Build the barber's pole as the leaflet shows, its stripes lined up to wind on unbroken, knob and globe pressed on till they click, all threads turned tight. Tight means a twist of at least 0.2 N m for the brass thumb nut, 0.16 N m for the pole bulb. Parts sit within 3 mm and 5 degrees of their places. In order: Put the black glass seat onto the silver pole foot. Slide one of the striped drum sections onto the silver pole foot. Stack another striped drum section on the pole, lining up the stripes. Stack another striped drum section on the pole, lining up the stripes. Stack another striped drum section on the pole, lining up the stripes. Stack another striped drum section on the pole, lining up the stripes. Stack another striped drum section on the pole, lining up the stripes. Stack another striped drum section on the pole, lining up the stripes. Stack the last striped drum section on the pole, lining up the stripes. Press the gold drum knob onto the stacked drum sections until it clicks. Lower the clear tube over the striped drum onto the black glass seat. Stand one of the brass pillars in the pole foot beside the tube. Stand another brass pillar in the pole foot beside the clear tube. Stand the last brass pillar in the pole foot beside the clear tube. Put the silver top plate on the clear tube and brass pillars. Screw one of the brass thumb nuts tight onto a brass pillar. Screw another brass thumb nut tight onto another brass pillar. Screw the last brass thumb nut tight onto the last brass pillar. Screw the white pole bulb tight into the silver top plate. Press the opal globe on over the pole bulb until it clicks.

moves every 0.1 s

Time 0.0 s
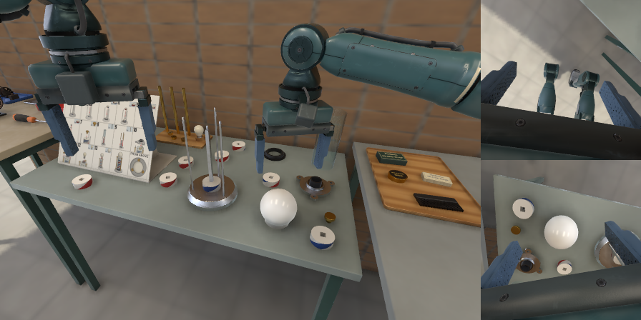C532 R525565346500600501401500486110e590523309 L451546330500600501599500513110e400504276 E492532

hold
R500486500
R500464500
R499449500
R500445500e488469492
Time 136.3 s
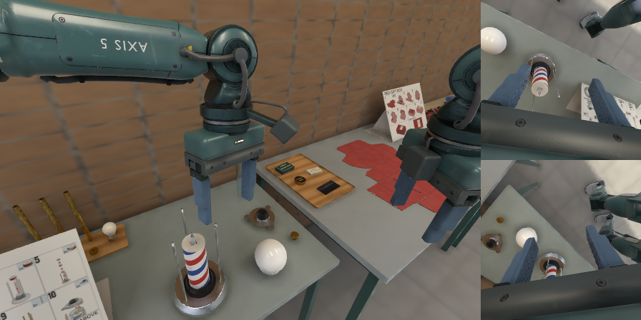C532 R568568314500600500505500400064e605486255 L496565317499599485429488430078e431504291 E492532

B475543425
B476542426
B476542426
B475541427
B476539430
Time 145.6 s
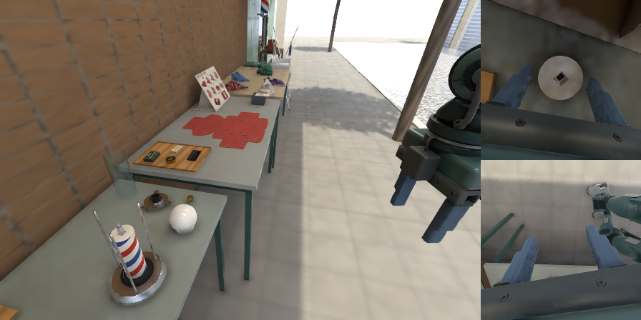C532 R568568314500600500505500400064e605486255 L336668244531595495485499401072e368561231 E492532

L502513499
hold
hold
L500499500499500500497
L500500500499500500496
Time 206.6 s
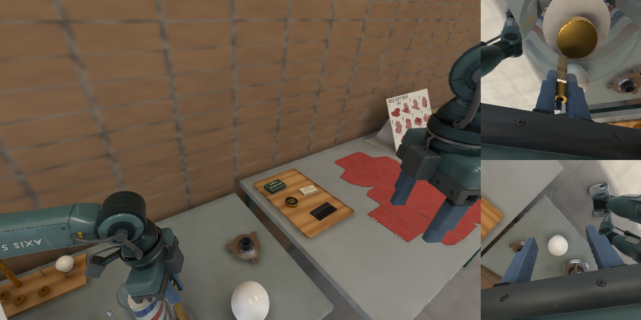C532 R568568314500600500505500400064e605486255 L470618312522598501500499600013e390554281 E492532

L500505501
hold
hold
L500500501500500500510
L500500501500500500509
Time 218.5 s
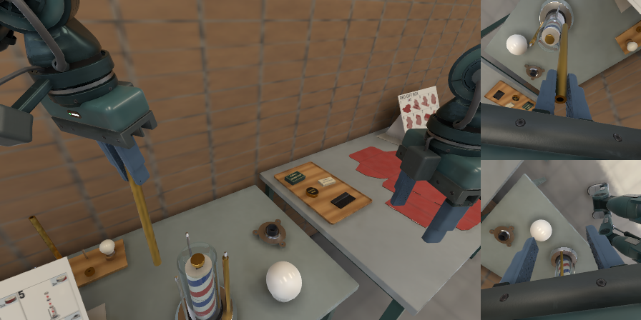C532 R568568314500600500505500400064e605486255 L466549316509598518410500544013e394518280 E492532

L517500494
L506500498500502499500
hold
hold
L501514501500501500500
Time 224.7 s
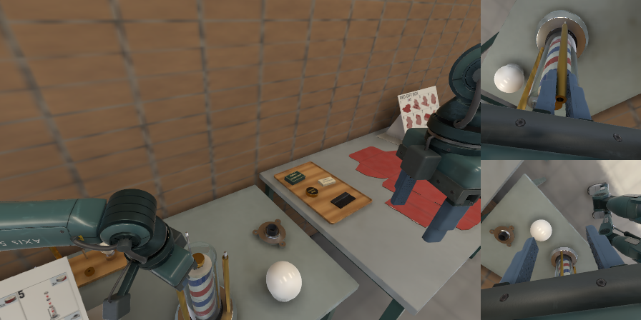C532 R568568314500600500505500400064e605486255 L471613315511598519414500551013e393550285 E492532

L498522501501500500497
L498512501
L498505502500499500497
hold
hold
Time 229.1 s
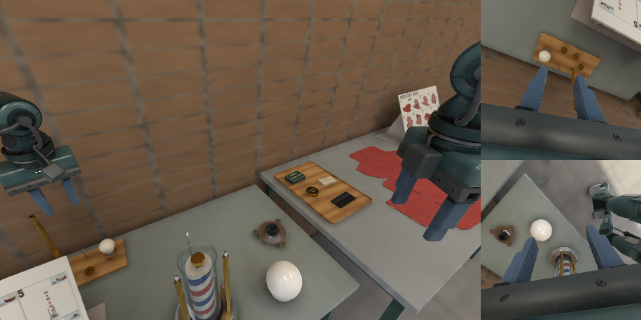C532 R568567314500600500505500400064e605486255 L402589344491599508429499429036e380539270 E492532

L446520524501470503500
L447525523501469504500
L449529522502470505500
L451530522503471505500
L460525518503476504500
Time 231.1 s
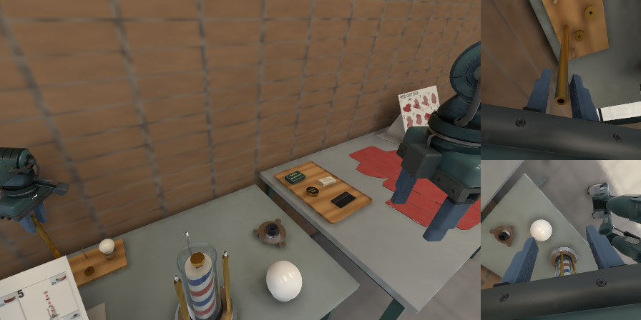C532 R568567314500600500505500400064e605486254 L361623360479598502493501400026e401557290 E492532

L499499500500500500496
hold
L500500500500500500496
hold
L500500500500500501496
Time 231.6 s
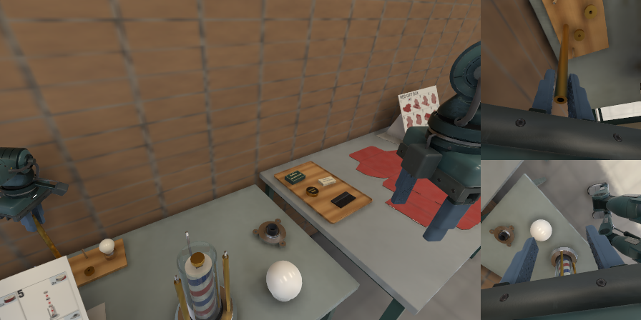C532 R568567314500600500505500400064e605486255 L361623360479598502493501400018e401557290 E492532

hold
L500500500500500500496
hold
hold
hold
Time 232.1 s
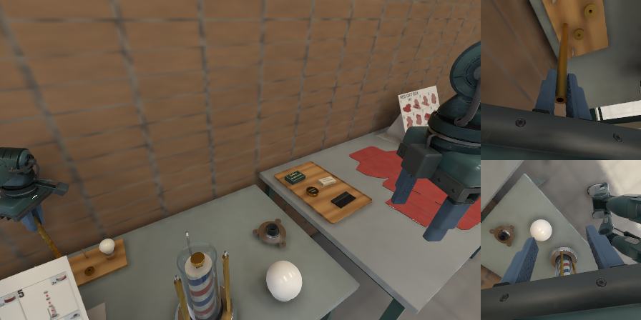C532 R568567314500600500505500400064e605486255 L361623360478598502493500400013e401557290 E492532

L500490501
L500479501
L500466500
L503461500500501499500
L514462498500504499500
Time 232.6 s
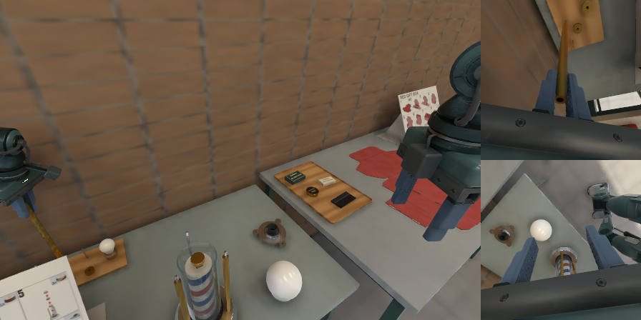C532 R568567314500600500505500400064e605486255 L362608360479598502492501400013e397550288 E492532

L528468495500507499500
Re500499500 L539471492499510499500e477480479
L548471491499512499500
L555471490499514499500
L556472490499515498500
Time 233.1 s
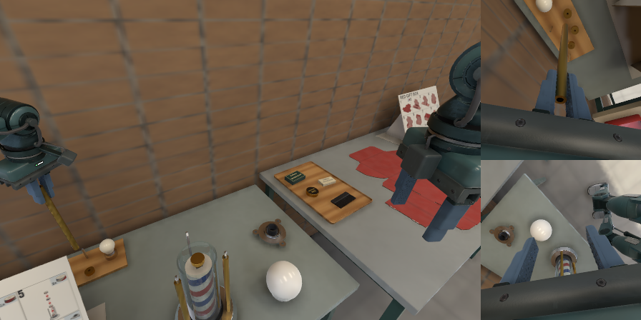C532 R568567314500600500505500400064e605486255 L385593355480598506471500404013e386541278 E492532

L556471490499515498500
L556471490499514499500
L557470490500514499500
L557471491500514499500
L557471491500515499500
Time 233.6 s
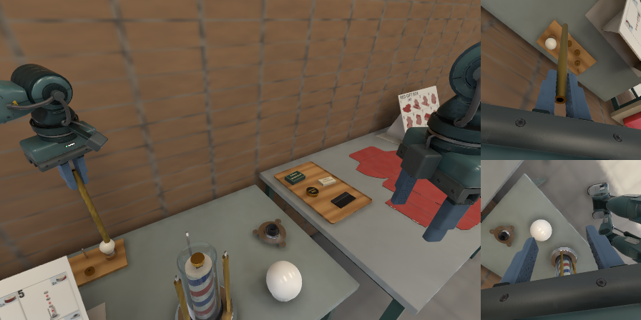C532 R568567314500600500505500400064e605486255 L415578350484598511447500415013e388534279 E492532

L556471491500515499500
L555471490499514499500e518482513
L556470490500514500500
L555471490500514500500
L555471490500514500500
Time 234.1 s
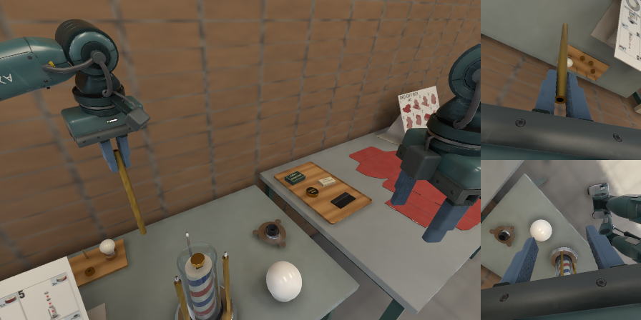C532 R568568314500600500505500400064e605486255 L444562345487598514427500432013e397526285 E492532

L555470490501515500500e529479513
L555471491501515500500e532472509
L548475492501512500500e531475507
L537481493500509500500
L521489496500506500500
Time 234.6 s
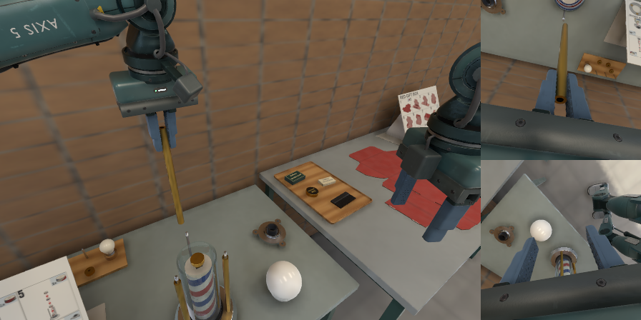C532 R568568314500600500505500400064e605486255 L469549340490598518414500449013e413514290 E492532

L508495499
hold
hold
hold
L500515498
L501527497501499501500
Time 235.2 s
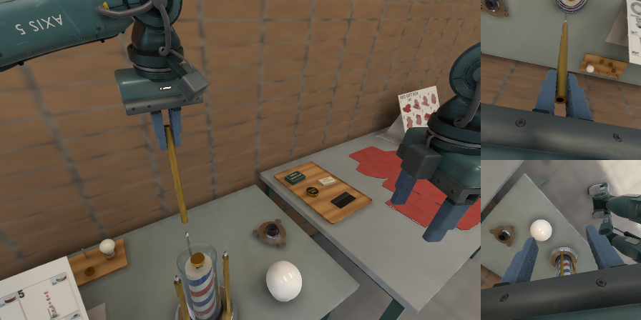C532 R568568314500600500505500400064e605486255 L470551340490598518413500450013e414515291 E492532

L500522498
hold
hold
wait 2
L500501499
L500502498
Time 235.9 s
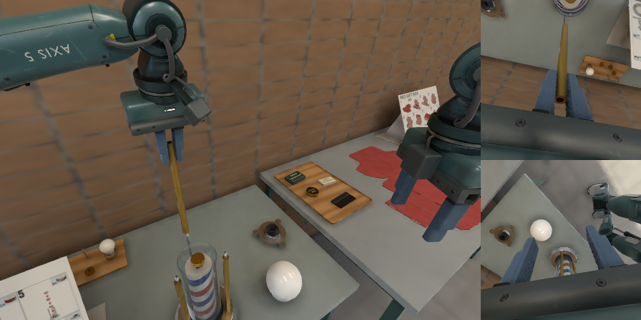C532 R568568314500600500505500400064e605486255 L470556339489598519414500450013e412517291 E492532

L500504498
L500505499
L500506500
L500506500
L500500500
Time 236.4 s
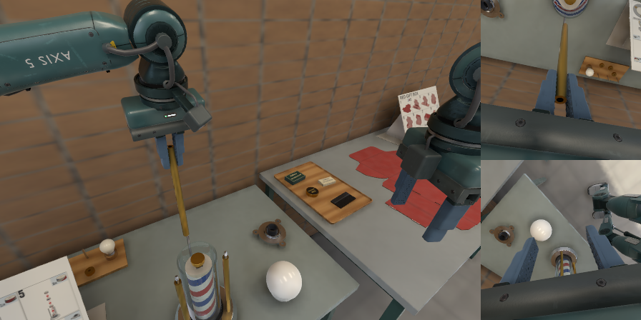C532 R568567314500600500505500400064e605486255 L470558339489598519414500449013e412518292 E492532

hold
hold
hold
hold
hold
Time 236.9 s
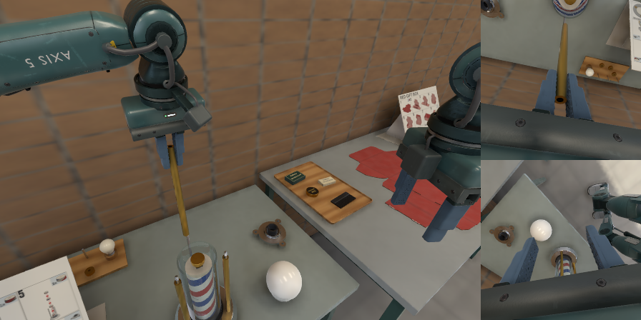C532 R568568314500600500505500400064e605486255 L470558339489598519414500450013e412518291 E492532

L499500501
L497500501
L497501501
L500501500
L504501499
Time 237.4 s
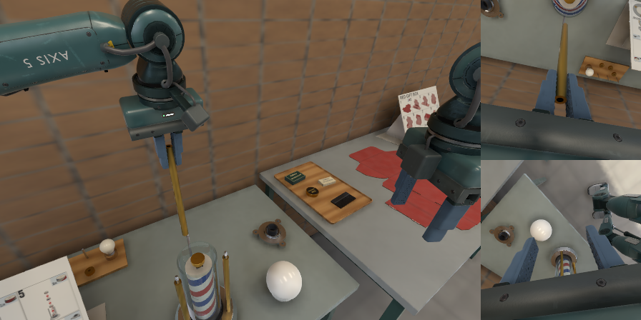C532 R568567314500600500505500400064e605486255 L469558339489598519414500449013e412518291 E492532

L506501498
L503501498
L499501497
L496501498
L498501501
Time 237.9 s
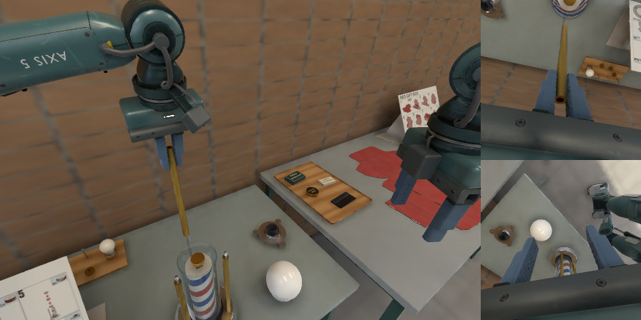C532 R568568314500600500505500400064e605486255 L470558338490598519414501450013e411518291 E492532

L500501504
L502501506
L501501504
L500502500
L500503497
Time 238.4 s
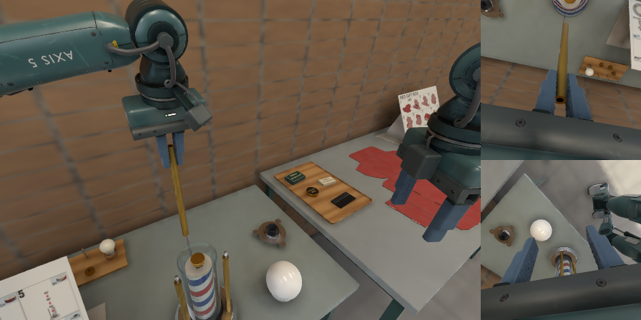C532 R568568314500600500505500400064e605486255 L470558339489598519414500449013e412518292 E492532

L500506498
L500500501500500500500
L500500501499500500497
L500500501500500500497
hold
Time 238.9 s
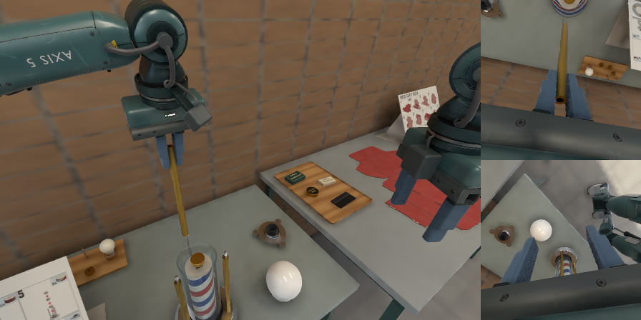C532 R568568314500600500505500400064e605486255 L470558339488598519414499450013e412518292 E492532

hold
hold
hold
L499500500500500499500
L497500499
L498500499
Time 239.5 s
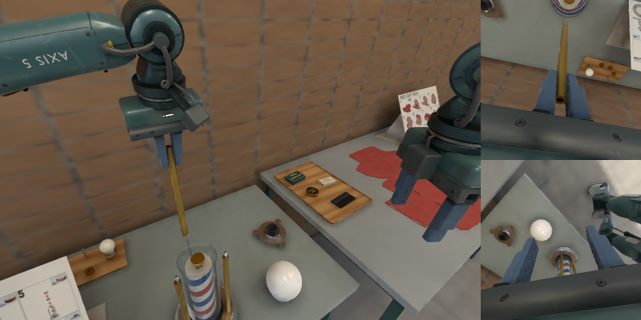C532 R568567314500600500505500400064e605486255 L469558339489598519414500450013e411518291 E492532

L502500500
L505500501
L505501501
L502501499
L499501496
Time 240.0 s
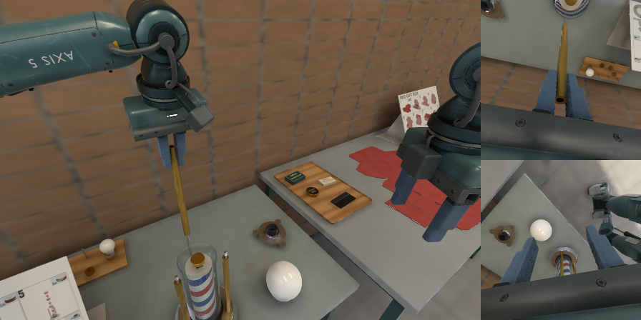C532 R568568314500600500505500400064e605486255 L471558339489598519414500449013e413518292 E492532

L498501498
L498501502499500500500
L498501505
L498501505
L499501502
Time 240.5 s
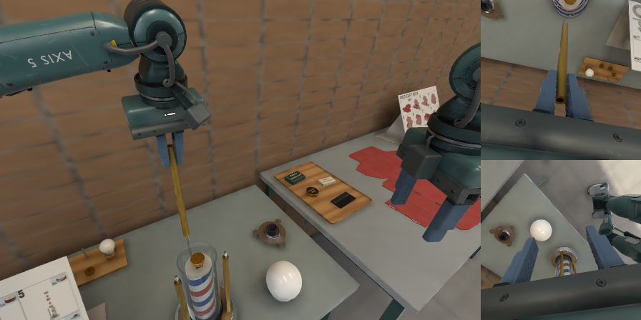C532 R568568314500600500505500400064e605486255 L470558340489598518414500449013e412518292 E492532

L500502498
L501504498
L500507499
L500500500500500500500
hold
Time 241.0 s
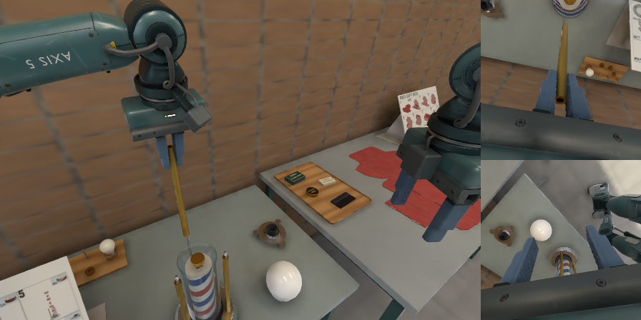C532 R568568314500600500505500400064e605486255 L470558339489598519414500449013e412518292 E492532

hold
hold
hold
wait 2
L499500498
L497500497
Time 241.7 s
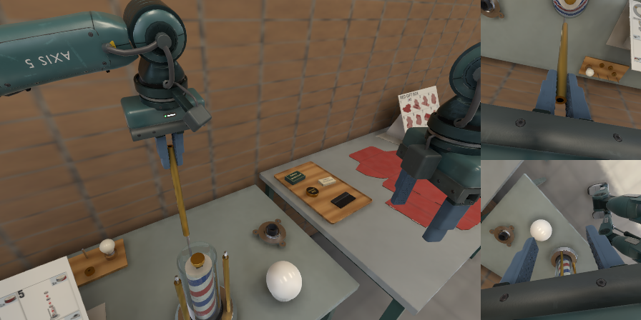C532 R568567314500600500505500400064e605486255 L470558339489598519414500449013e412518291 E492532

L496500497
L499500500
L503500503
L505500504
L505500504
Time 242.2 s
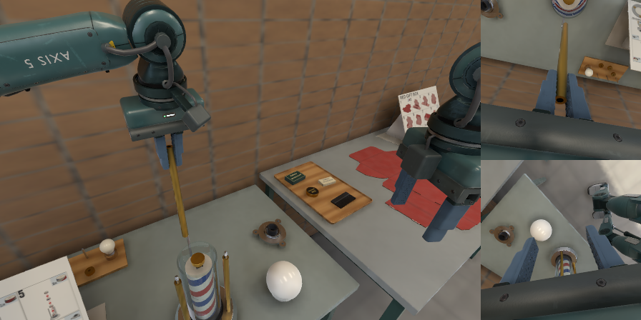C532 R568567314500600500505500400064e605486255 L470558339489598518414500449013e412518292 E492532

L504501504500500500500
L503501501
L501501497
L501501494
L499501495
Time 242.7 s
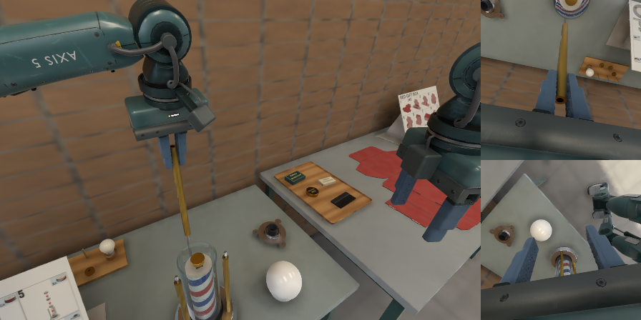C532 R568568314500600500505500400064e605486255 L471558339489598519414500449013e413518292 E492532

L498501499
L496501502
L495501504
L495501505
L496501504
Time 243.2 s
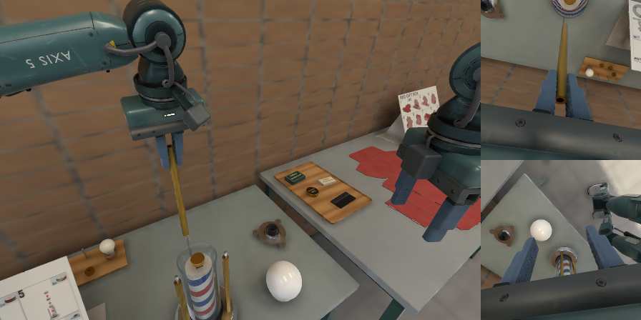C532 R568568314500600500505500400064e605486255 L469558339489598518414500450013e412518292 E492532

L499501501
L501502498
L502503497
L502506498
L500500500500500500500
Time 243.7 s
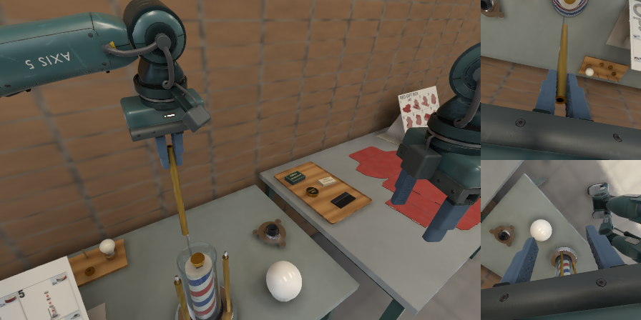C532 R568567314500600500505500400064e605486255 L470558339489597519414500449013e412518292 E492532

hold
L500500501
hold
hold
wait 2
L500500498
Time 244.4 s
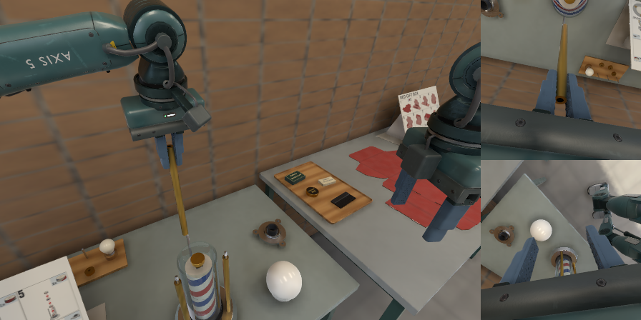C532 R568567314500600500505500400064e605486255 L470558339489598519414500449013e412518292 E492532

L500500495
L500500495499500500497
L500500499
L501500504
L501501506
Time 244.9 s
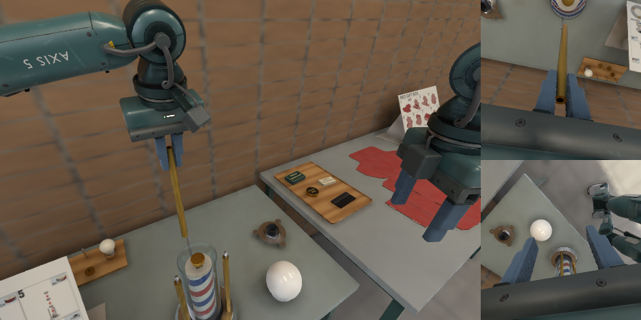C532 R568567314500600500505500400064e605486255 L470558338489598518414499449013e412518292 E492532

L501500506
L502501506
L503501503
L504501500
L503500497
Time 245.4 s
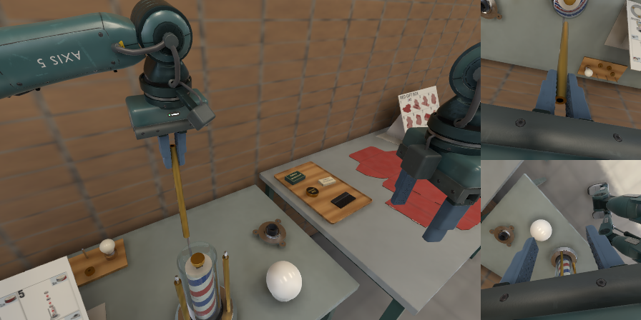C532 R568568314500600500505500400064e605486255 L471558340488598517414499450013e414518292 E492532

L501499496501500499500
L499499497
L496500500
L494500501
L494500501
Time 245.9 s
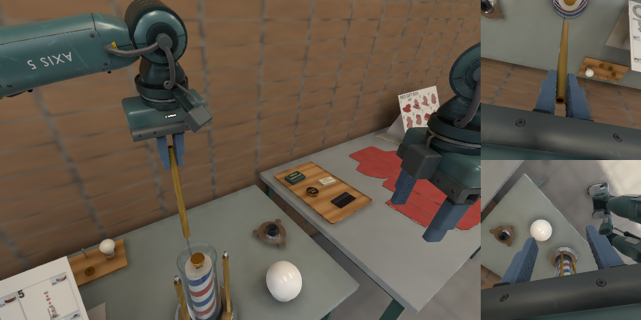C532 R568568314500600500505500400064e605486255 L470558339489598518414500450013e412518292 E492532

L495500501
L499500500
L503501499
L505502499
L503503500
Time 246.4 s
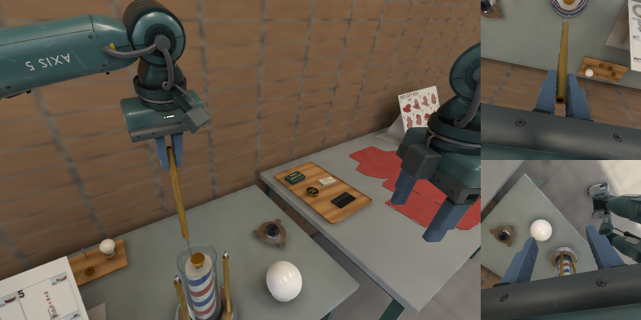C532 R568568314500600500505500400064e605486255 L470559339489598518414500450013e412518292 E492532

L501505500
L500506500
L500506500
L500505500
L500505499
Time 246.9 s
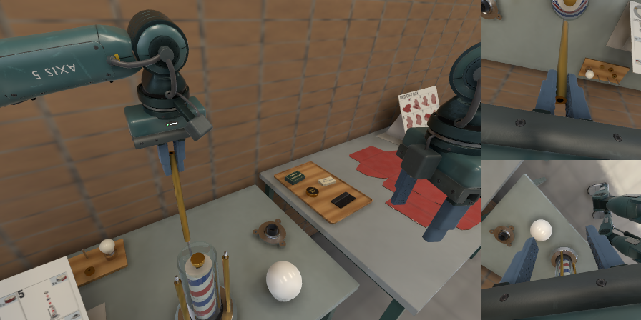C532 R568568314500600500505500400064e605486255 L470562339489598518414500450013e412520292 E492532

hold
hold
hold
L500503501
L500514501
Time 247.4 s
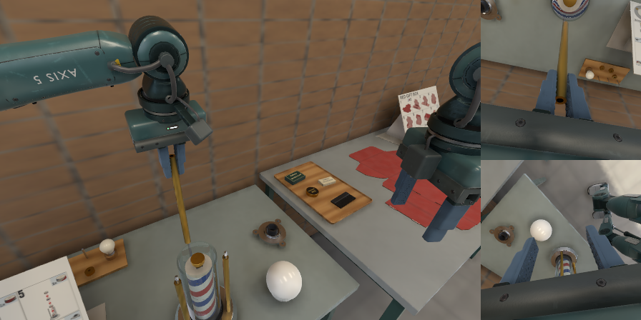C532 R568568314500600500505500400064e605486255 L470564339489598518414500450013e411520292 E492532

L500527501
L499540501
L499548501
L500550500
L500549501
